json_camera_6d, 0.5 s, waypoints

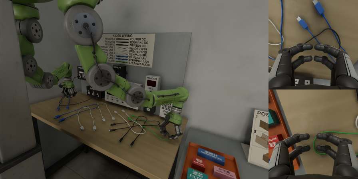R 195 275 760, -26 96 6, -71 -24 66, 16, tips 18 -16 130, 18 16 131, -18 16 130, -18 -16 130. L -550 67 1128, -5 95 32, -94 -15 30, 3, tips 18 10 130, 18 -9 131, -18 -9 130, -18 9 131. Base. Camera 1336, 6 -96 -28
{"right": {"position": [0.195, 0.275, 0.760], "rotation": [-0.652, -0.128, -0.747, -0.712, -0.238, 0.661], "gripper": 0.016, "thumb": [0.018, -0.016, 0.130], "index": [0.018, 0.016, 0.131], "middle": [-0.018, 0.016, 0.130], "ring": [-0.018, -0.016, 0.130]}, "left": {"position": [-0.550, 0.067, 1.128], "rotation": [-0.332, 0.289, -0.898, -0.942, -0.152, 0.300], "gripper": 0.003, "thumb": [0.018, 0.010, 0.130], "index": [0.018, -0.009, 0.131], "middle": [-0.018, -0.009, 0.130], "ring": [-0.018, 0.009, 0.131]}, "base": [0.000, 0.000, 0.000]}

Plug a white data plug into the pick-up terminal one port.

{"right": {"position": [0.193, 0.294, 0.767], "rotation": [-0.653, -0.125, -0.747, -0.712, -0.237, 0.661], "gripper": 0.005, "thumb": [0.018, -0.011, 0.130], "index": [0.018, 0.011, 0.131], "middle": [-0.018, 0.012, 0.130], "ring": [-0.018, -0.011, 0.130]}, "left": {"position": [-0.549, 0.067, 1.128], "rotation": [-0.332, 0.289, -0.898, -0.942, -0.152, 0.300], "gripper": 0.003, "thumb": [0.018, 0.010, 0.130], "index": [0.018, -0.009, 0.131], "middle": [-0.018, -0.009, 0.130], "ring": [-0.018, 0.009, 0.130]}, "base": [0.000, 0.000, 0.000]}
